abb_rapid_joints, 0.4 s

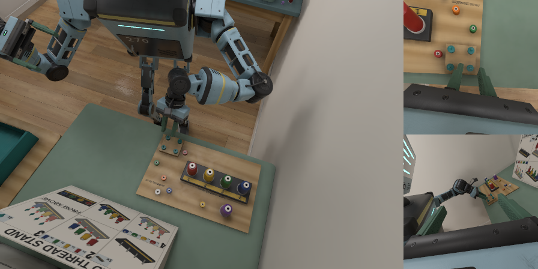R joints 55 33 27 131 -65 87 5, 381 -245 315, 26 96 -11, 89 -28 -36, 110. L joints 92 42 -63 128 -126 92 54, 486 135 75, 43 -17 -89, -37 -93 0, 32. Torso joints 357. Base. Camera 860 259 778, -47 1 -88, -9 99 6
T_ROB_R: MoveAbsJ [55.0,33.1,27.1,130.7,-64.7,87.4,4.9], vmax, fine, tool0;
T_ROB_R: g_MoveTo 110.0;
T_ROB_L: MoveAbsJ [91.9,41.9,-63.3,128.1,-126.2,91.9,53.7], vmax, fine, tool0;
T_ROB_L: g_MoveTo 31.5;
Set_torso [356.7];
Set_base [0.0,0.0,0.0];

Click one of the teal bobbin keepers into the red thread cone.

T_ROB_L: MoveAbsJ [90.5,41.2,-64.4,126.3,-128.4,90.1,52.9], vmax, fine, tool0;
Set_base [0.0,0.1,0.0];
